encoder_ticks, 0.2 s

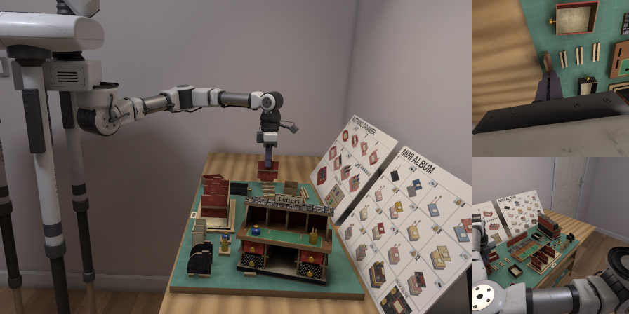R joints -46 95 88 88 85 92 -32, 806 22 102, 0 0 -100, -17 -99 0, 3. Torso joints 610. Base. Camera 480 -1208 506, 16 94 -29, 99 -16 3
1521,3133,3044,3045,3013,3099,1688,3,610,0,0,2048

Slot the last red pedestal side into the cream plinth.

1525,3160,3018,3081,2984,3121,1644,0,610,0,0,2048
